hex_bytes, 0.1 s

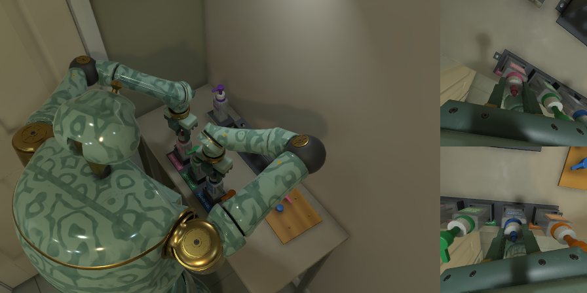R -24 1060 624, -1 100 1, 79 1 -62, 31. L -136 1060 789, 0 100 0, 78 0 -62, 31. Base. Camera 2025, 0 82 57, 100 1 0

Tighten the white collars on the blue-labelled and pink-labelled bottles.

800800800800800800D33800800800800800800D37800800800
